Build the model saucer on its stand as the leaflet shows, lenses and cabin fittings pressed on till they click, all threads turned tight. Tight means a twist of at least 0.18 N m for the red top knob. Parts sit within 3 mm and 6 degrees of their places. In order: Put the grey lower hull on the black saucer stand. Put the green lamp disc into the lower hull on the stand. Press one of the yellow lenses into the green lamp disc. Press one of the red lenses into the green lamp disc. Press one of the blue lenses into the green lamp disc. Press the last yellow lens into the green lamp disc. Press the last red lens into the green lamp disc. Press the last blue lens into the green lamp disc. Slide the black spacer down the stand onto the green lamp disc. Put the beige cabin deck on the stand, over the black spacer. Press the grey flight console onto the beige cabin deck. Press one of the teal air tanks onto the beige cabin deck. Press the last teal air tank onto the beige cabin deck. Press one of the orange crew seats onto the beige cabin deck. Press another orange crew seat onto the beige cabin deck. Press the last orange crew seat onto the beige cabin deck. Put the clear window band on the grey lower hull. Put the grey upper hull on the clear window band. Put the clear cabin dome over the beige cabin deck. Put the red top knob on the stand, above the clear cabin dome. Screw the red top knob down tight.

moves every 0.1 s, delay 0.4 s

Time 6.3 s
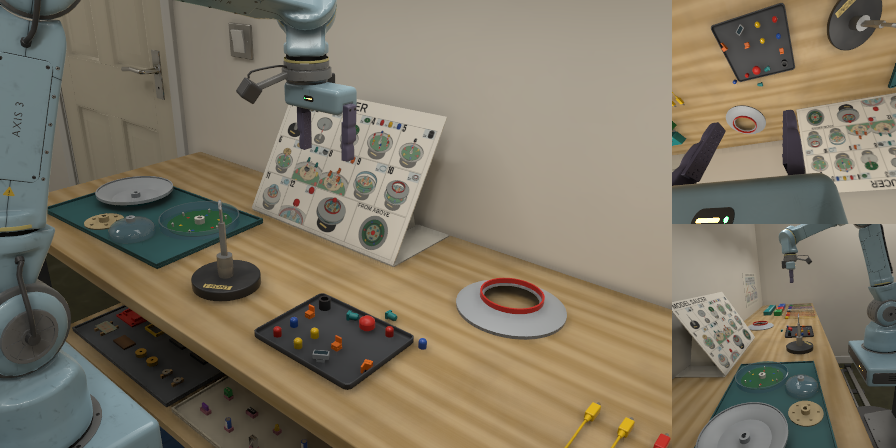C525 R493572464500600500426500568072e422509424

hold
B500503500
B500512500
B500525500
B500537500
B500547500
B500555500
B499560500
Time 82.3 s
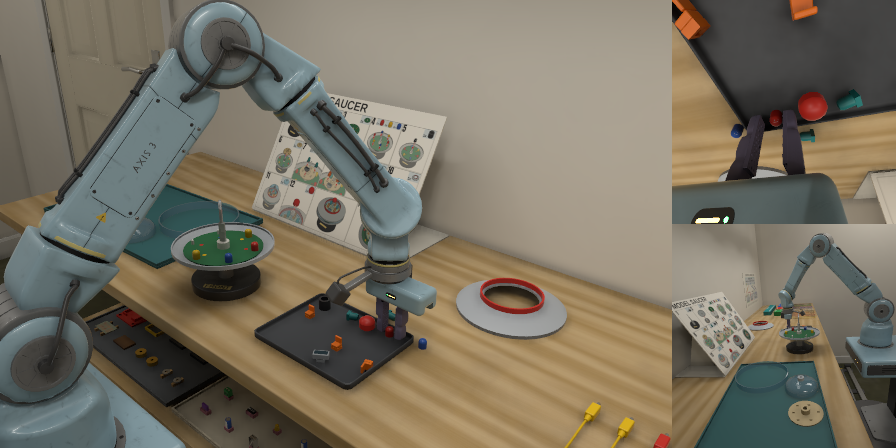C525 R522641449499600500427500568023e467531435

hold
R500500500
hold
hold
hold
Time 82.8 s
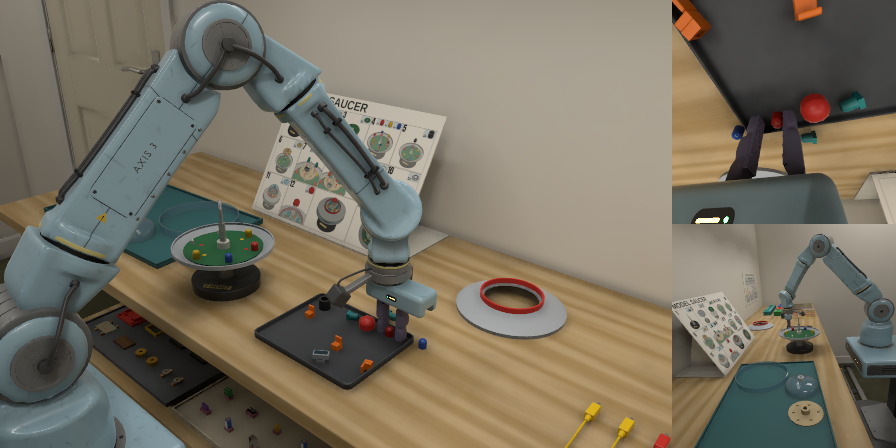C525 R522642449500600500427500568023e468531435

hold
hold
R500493500
R500487500
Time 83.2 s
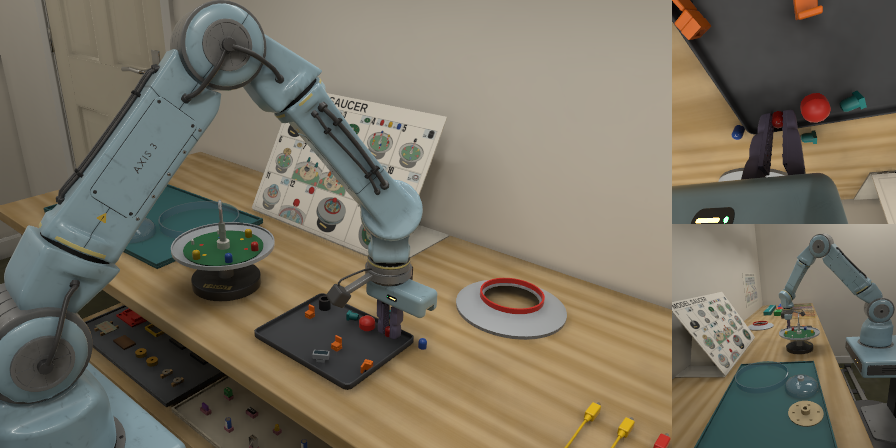C525 R522642449500600500427500568012e468531435

R499486499500499500500
R496488498500498500500
R488489495500494500500
R480488492500490500500
R471486492500486500500
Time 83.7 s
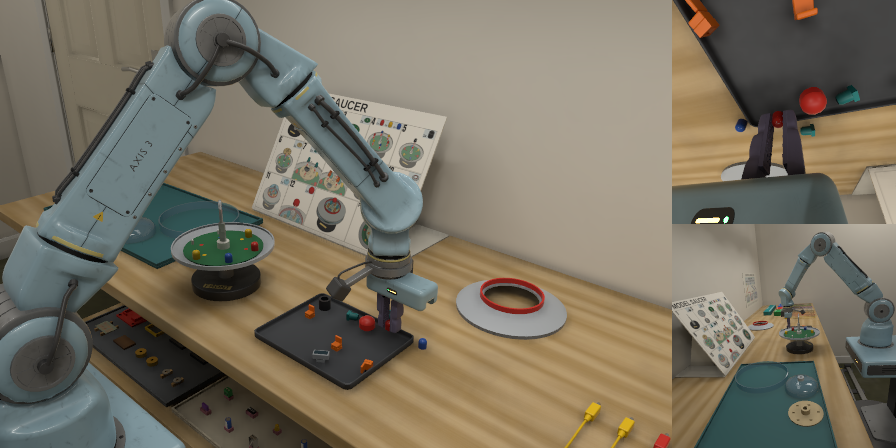C525 R522638448500600500427500568012e466530434

R463483494500483500500
R458482500500481501500
R457482506500481501500
R457483511500481500500
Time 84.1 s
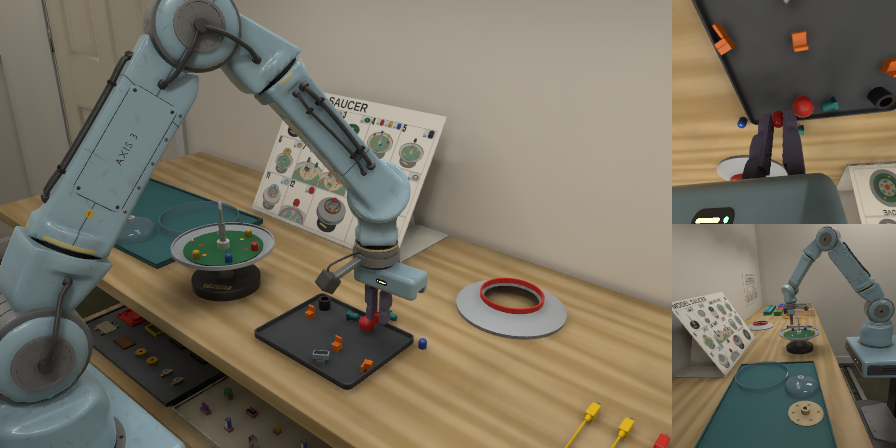C525 R516633446500600500420500559012e461525431

R458483513500481500500
R458484515500481501500
R458485516500481501500
R459486518500481500500
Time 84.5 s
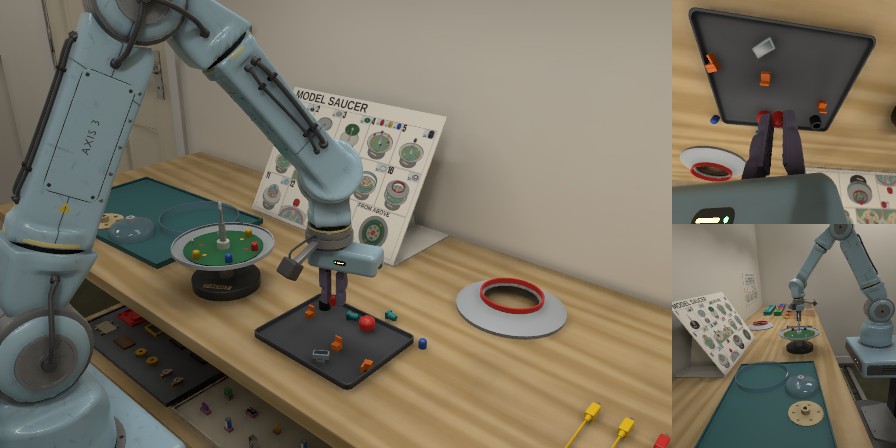C525 R500626446500600500408500538012e448516423

R460486519500481500500
R460487521500481500500
R460489522500481501500
R460490524500481501500
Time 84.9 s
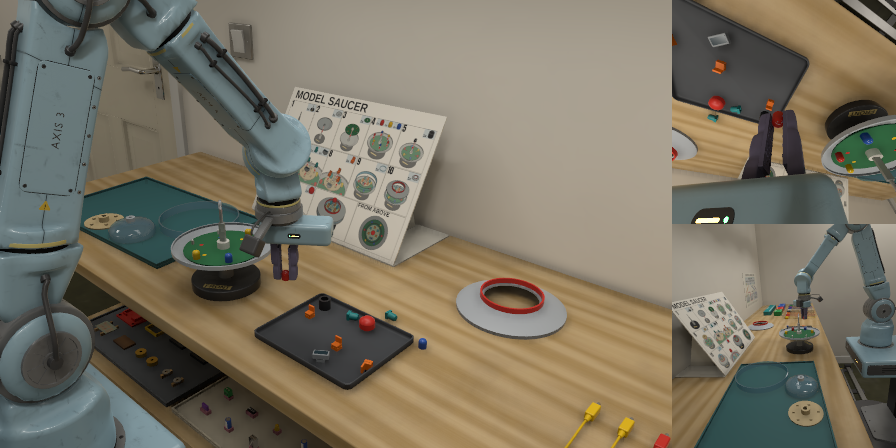C525 R480618453500600500400500507012e435511417

R462492525500482500500
R462494528500482500500
R463497529500481500500
R467502531500481500500
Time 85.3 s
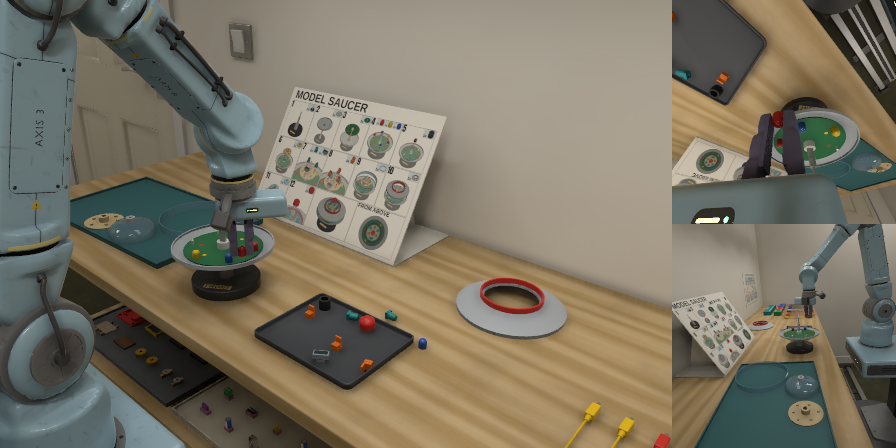C525 R462613462500600500402500478012e426508413

R471507533500482501500
R479514533500483501500
R488518529501484500500
R494518522501487500500
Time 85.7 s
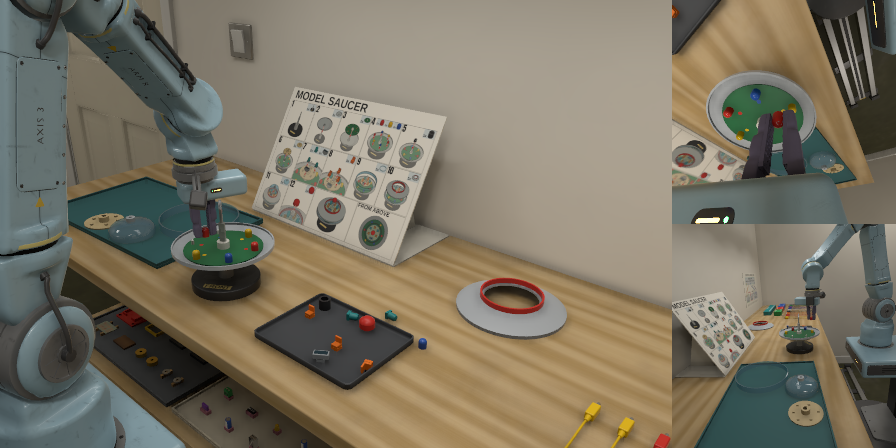C525 R446611474500600500413500451012e423508414

R498513514500492500500
R500508508500496500500
R500504505500498500500
hold
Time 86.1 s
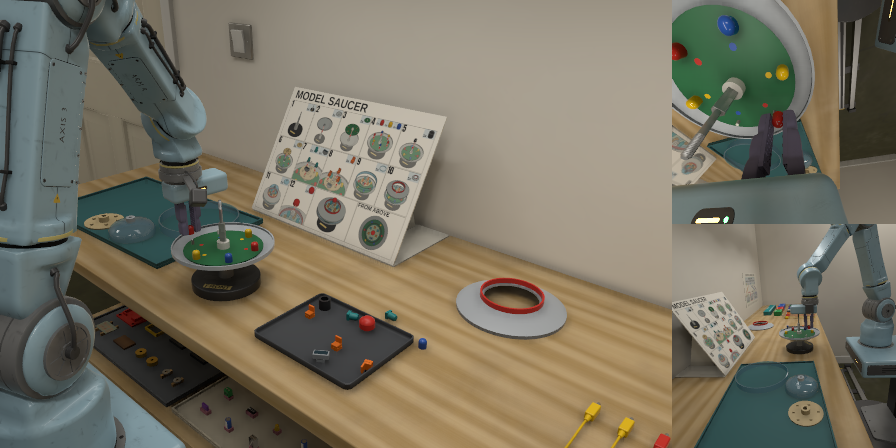C525 R437617487500600500428500431012e425511426

hold
hold
hold
hold
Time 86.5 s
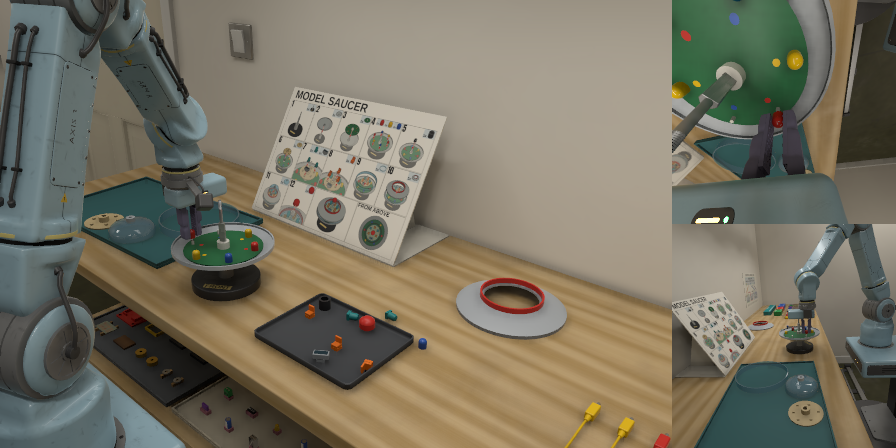C525 R437620491500600500432499427012e427513432

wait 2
R501501500
R501502501
R500504501
R500505501
R500505500
R500505500
R500505500
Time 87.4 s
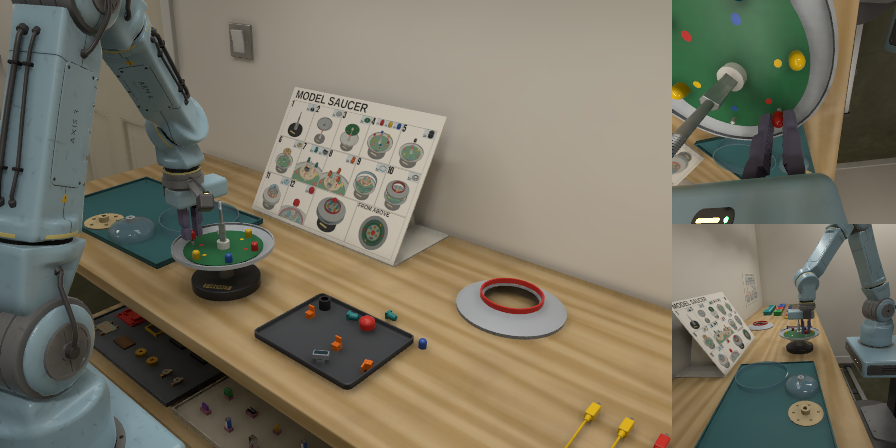C525 R437621491500600500432499427012e427514432

R500505500
R500504500
Re496500501
hold
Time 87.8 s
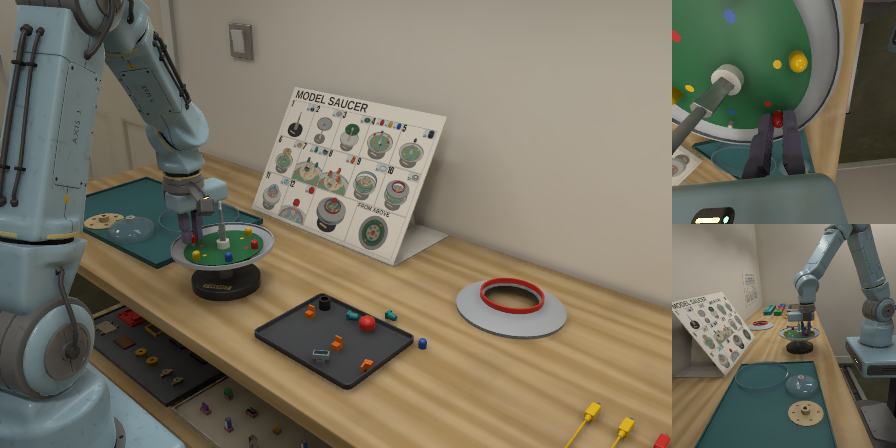C525 R437623491500600500432499427012e427514433

hold
hold
R500502499500499497500
R500503500499499494500
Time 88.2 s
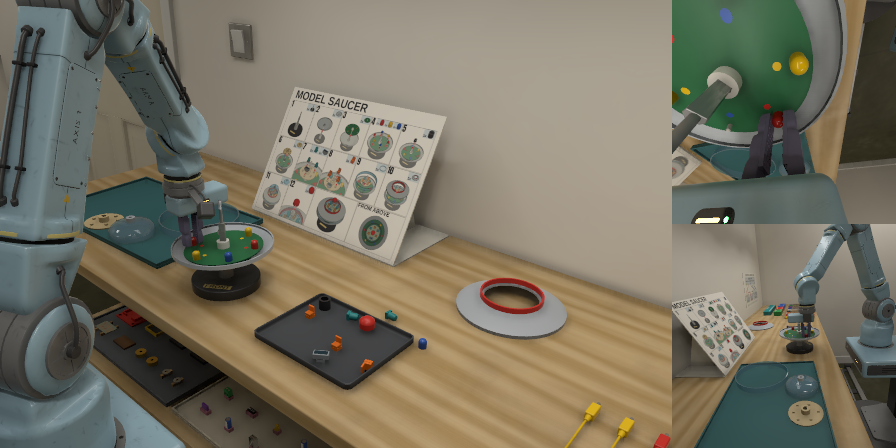C525 R437624491500600500432500427012e427515434

R500504500499500495500
R500506500499500497500
R501507500
R501507500
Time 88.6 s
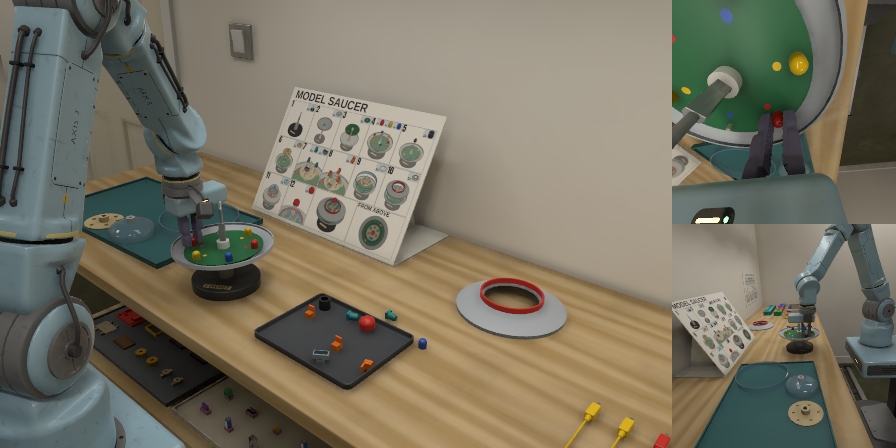C525 R437624491501600500432501426012e426515434

R500507500
hold
hold
R500503499500499503500
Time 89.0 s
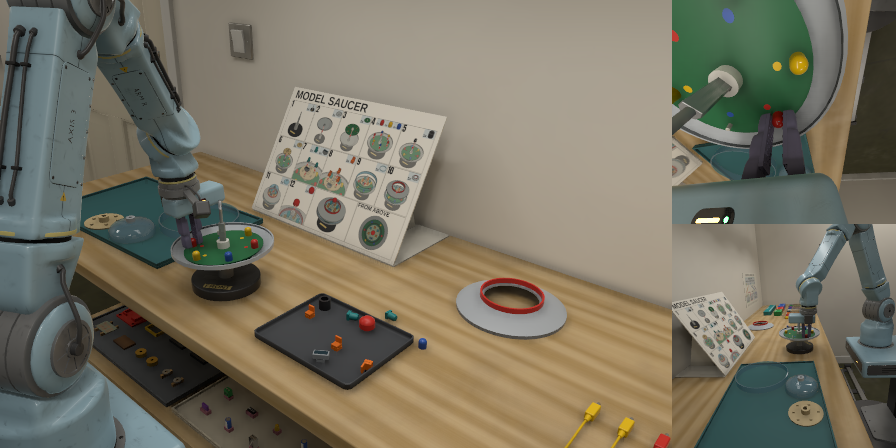C525 R437625491507600499433504426012e424515435

R500499499500498505500
R500498499500498505500
R500498499501499504510
R501498500501500502509
R500499500500500501500
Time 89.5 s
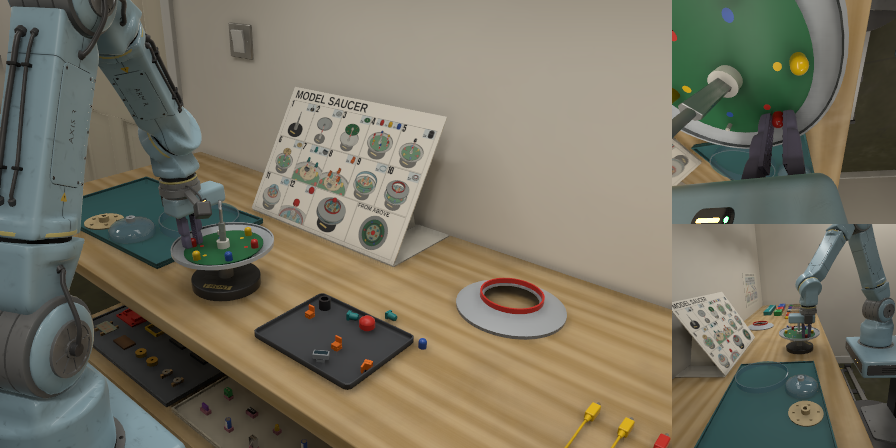C525 R437625491505600499433503426012e425515435

hold
R500500500
hold
hold
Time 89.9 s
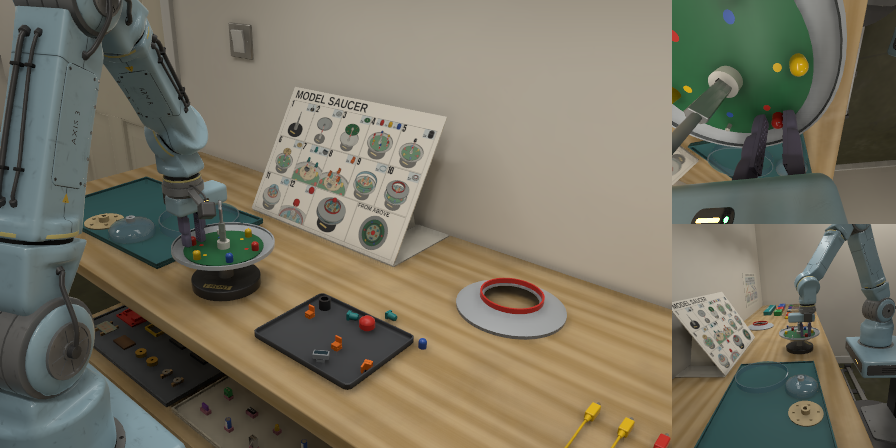C525 R437624491500600500434500425021e427514434

R500494499
R499488499
R499484498
R500485497
R502489490
R505492482500500500503
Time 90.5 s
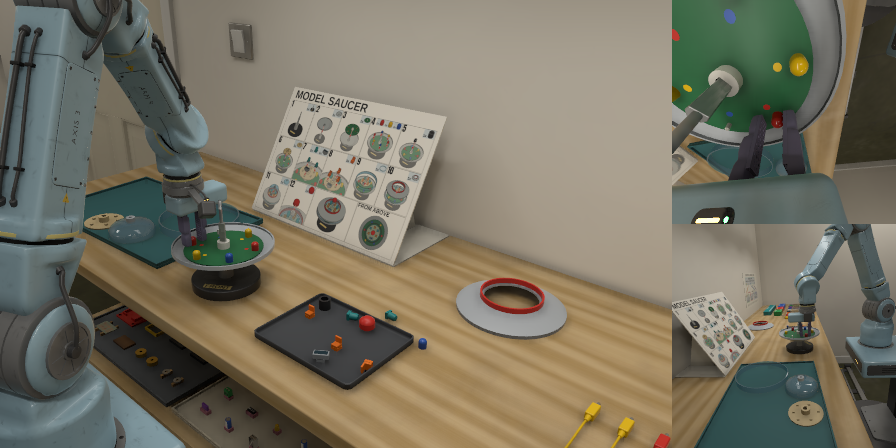C525 R437623491500600500434500425021e427514433

R512494472
R519494464
R528497461500501500500
R535500464
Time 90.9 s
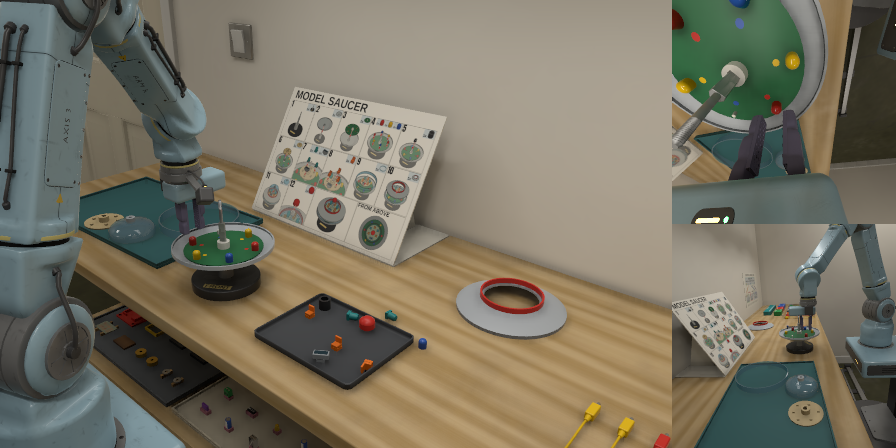C525 R437617488500600500434500425021e425512428

R540503467
R542504468
R543505470
R544506472
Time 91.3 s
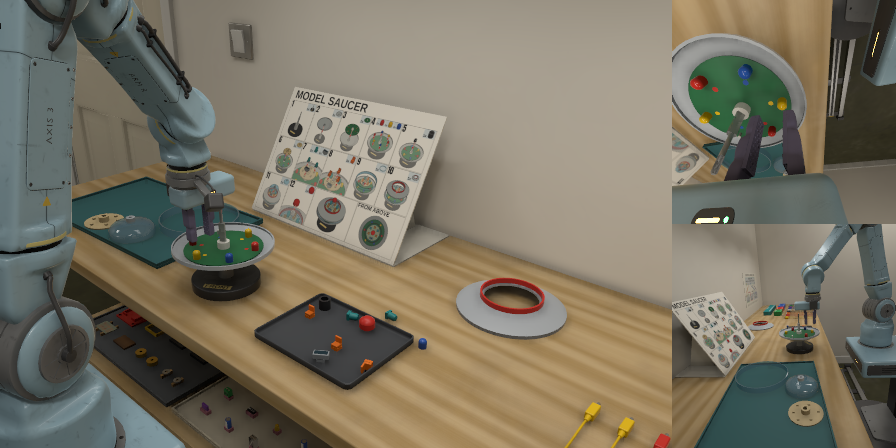C525 R446614474500600500434500425024e424509417

R545507473
R545508475
R545508476
R547509477500501500500
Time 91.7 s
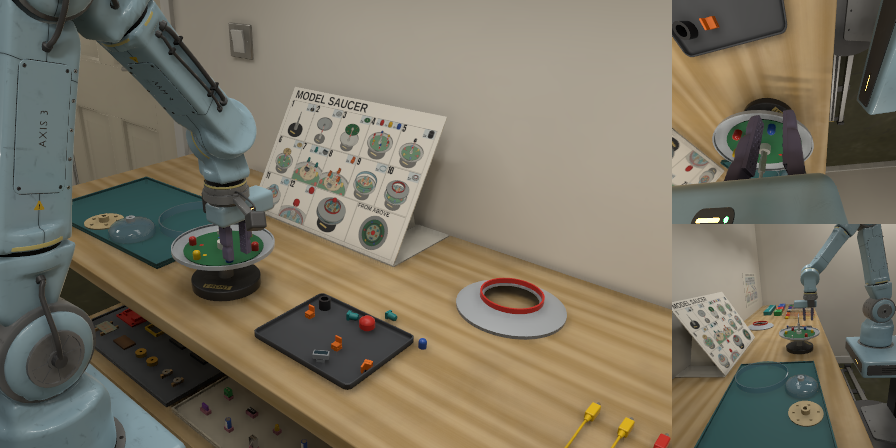C525 R463616461500600500434500425024e428508413

R547510478
R548511479
R547511482
R548512484
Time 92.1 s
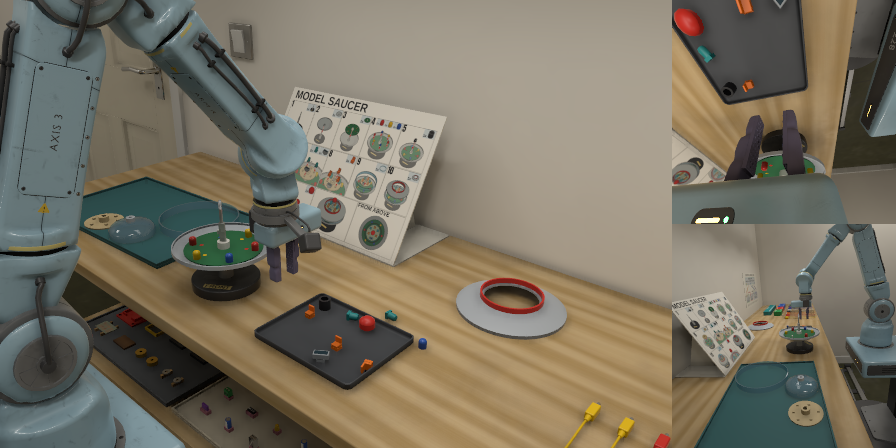C525 R481619451500600500434500425024e437510414

R549513487
R548515490
R544516497
R539516504500501499500
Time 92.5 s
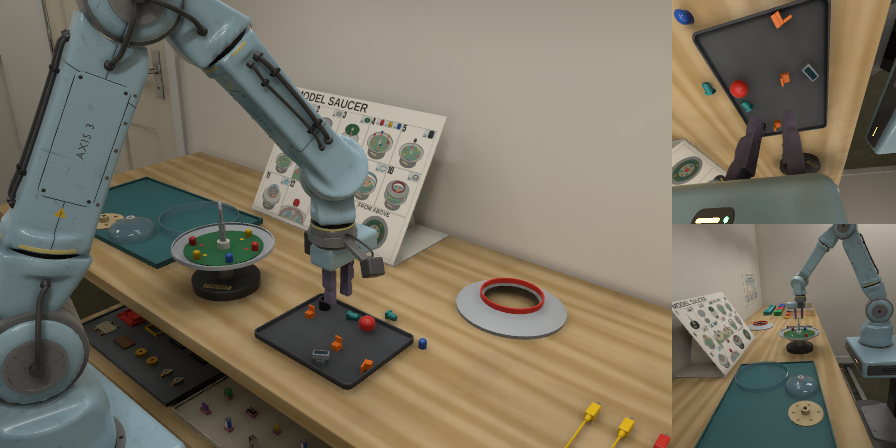C525 R504624441499600500433500426024e451515416

R528513507e521517511
R518509507
R510505505
R506503503
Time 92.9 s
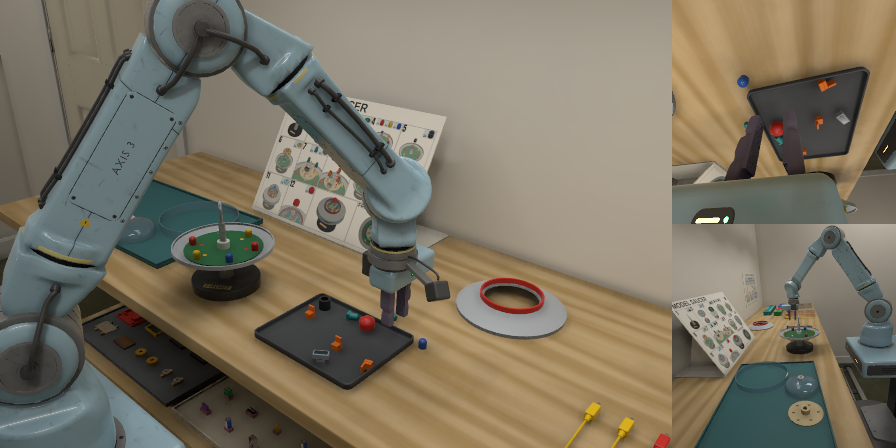C525 R525630437499600500433500426024e467524417

R502501501
hold
hold
hold
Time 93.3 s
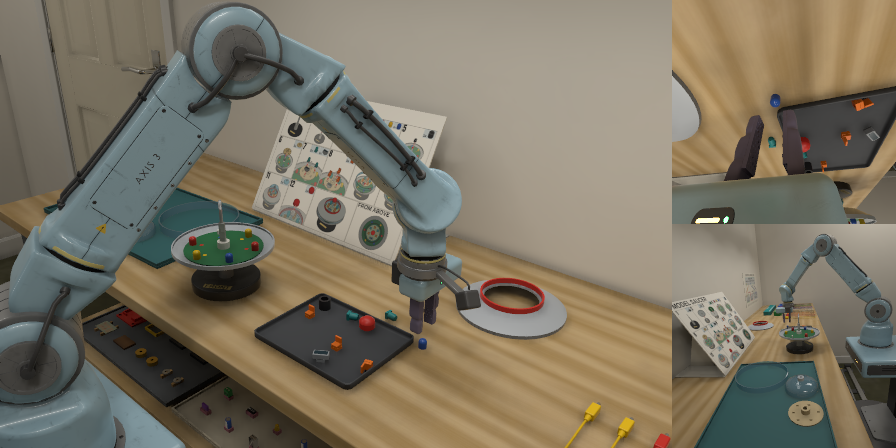C525 R533634439500600500432500426024e474530421

hold
R500506500
R499512499
R500516499
R500516500
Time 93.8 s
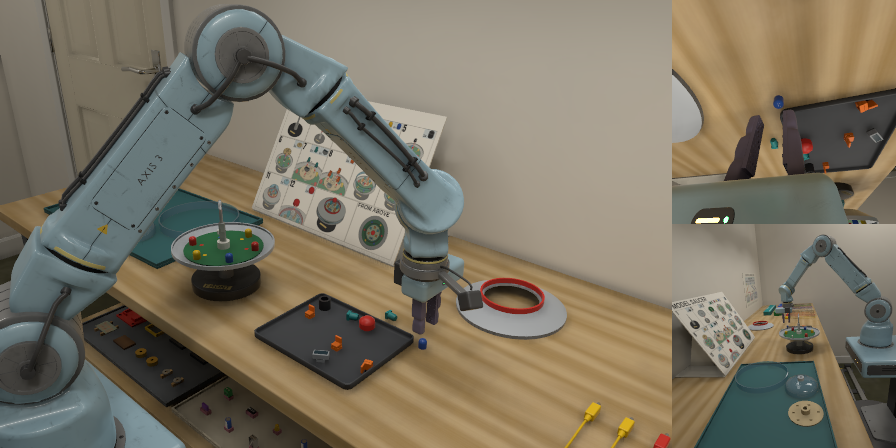C525 R534635440500600501432500426024e475530421

R500513501
R501507501
R501502501
hold
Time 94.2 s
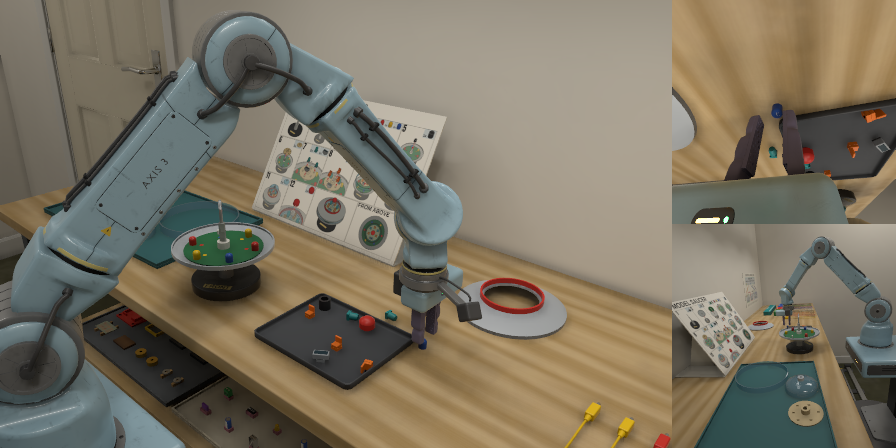C525 R534639439500600501432500426024e477532421

R500500500500500500476
R500500500
hold
hold
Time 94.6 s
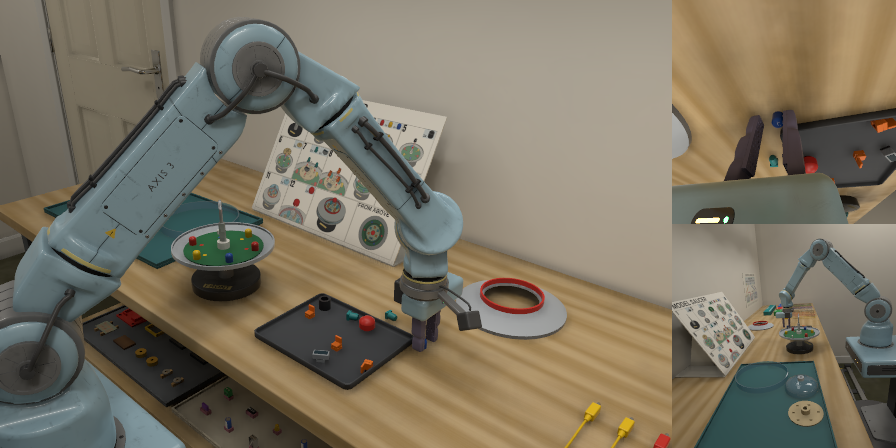C525 R534643440500600501432500427024e479534422

hold
hold
hold
hold
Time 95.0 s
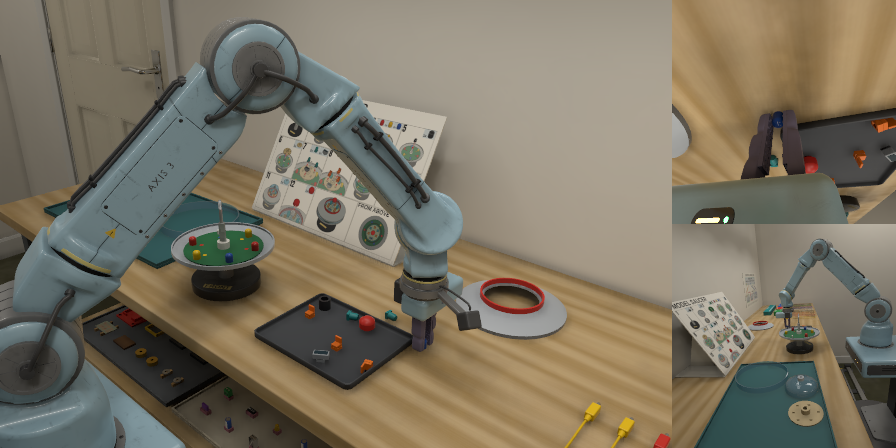C525 R534643440500600501432500427012e479534422

R500494500
R500488500
R500486501
R500488504
R499489512500502500500
R497490521500503501500
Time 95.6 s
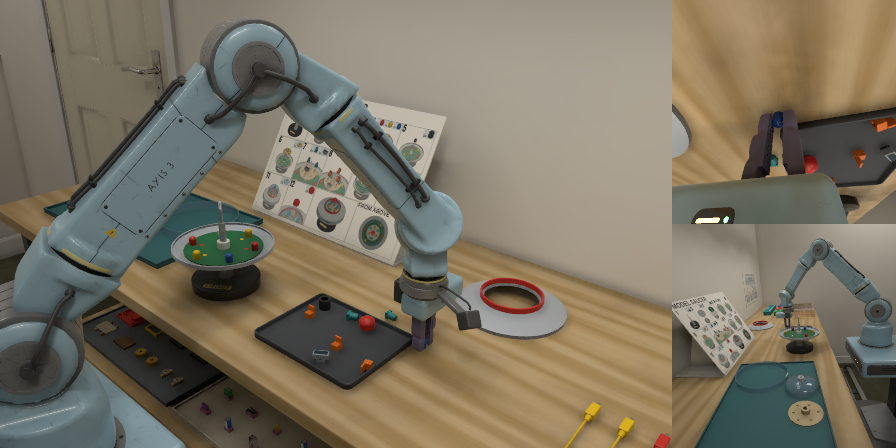C525 R534642440500600501432500427012e478534422

R492488531500504500500
R485486538500506500500
R476484540500506500500
R470485539500506500500
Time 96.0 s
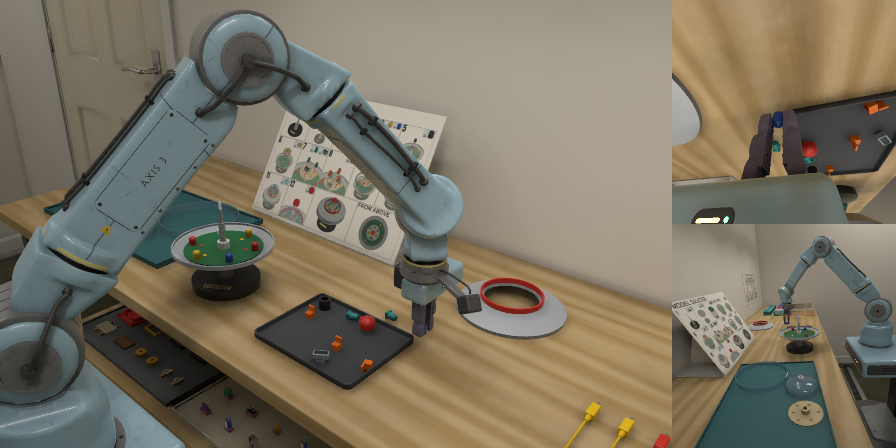C525 R534636442500600501431501427012e475531422

R466485538500507500500e472490518
R464486536500507501500
R463487533500506501500
R463487531500506500500
